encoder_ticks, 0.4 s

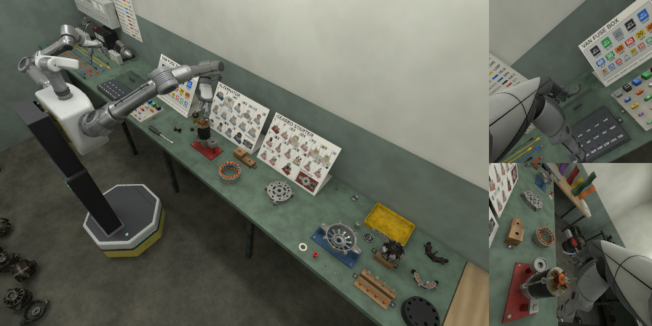R joints 118 58 -138 64 -62 111 -58, 580 -418 269, -29 13 -95, -55 -84 5, 91, tips 10 -3 134, 25 103 137, 7 106 135, -11 43 71. L joints -10 85 43 138 87 -89 42, 432 457 305, 0 0 -100, -100 0 0, 104, tips 9 10 133, 25 -112 135, 6 -113 135, -11 -113 131. Torso joints 703. Base. Camera -194 -1412 1254, 49 43 -76, 68 -74 2
3391,2706,482,2774,1344,3313,1390,91,10,-3,134,25,103,137,7,106,135,-11,43,71,1939,3017,2543,3617,3035,1035,2530,104,9,10,133,25,-112,135,6,-113,135,-11,-113,131,703,0,0,2048

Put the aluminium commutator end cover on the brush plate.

3427,2675,519,2841,1266,3247,1317,91,10,-3,134,26,108,136,7,105,135,-11,44,72,1939,3017,2543,3617,3035,1035,2530,104,9,10,133,25,-112,135,6,-113,135,-11,-113,131,703,0,0,2048
